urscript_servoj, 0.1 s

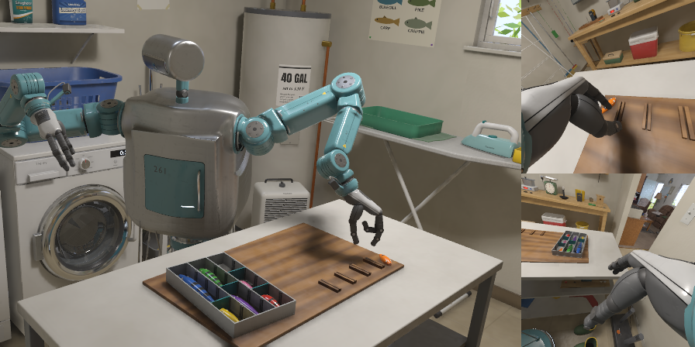R joints 82 58 -36 119 101 -82 39, 438 -171 241, -24 41 -88, 87 50 0, 96, tips 15 -12 123, 21 106 124, 4 106 125. L joints 49 131 -69 135 53 -61 140, 266 600 72, 28 5 -96, 19 -98 1, 18, tips 15 -24 124, 15 -70 125, 7 -44 74. Torso joints 226. Base. Camera 1654 615 674, -93 -21 -31, -24 97 7
servoj([1.4242, 1.0155, -0.6351, 2.0758, 1.7698, -1.4267, 0.6836]) # right
rq_move(0) # right
set_thumb([0.015, -0.012, 0.123]) # right
set_index([0.021, 0.106, 0.124]) # right
set_middle([0.004, 0.106, 0.125]) # right
servoj([0.8613, 2.2821, -1.1995, 2.3518, 0.9205, -1.0659, 2.4460]) # left
rq_move(208) # left
set_thumb([0.015, -0.024, 0.124]) # left
set_index([0.015, -0.070, 0.125]) # left
set_middle([0.007, -0.044, 0.074]) # left
set_torso([0.226])
set_base([0.000, 0.000, 0.0000])

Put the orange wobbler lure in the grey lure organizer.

servoj([0.8864, 2.3123, -1.2766, 2.3193, 0.9228, -1.0971, 2.5720]) # left
set_thumb([0.015, -0.025, 0.125]) # left
set_middle([0.007, -0.043, 0.074]) # left
set_base([0.000, 0.000, -0.0001])
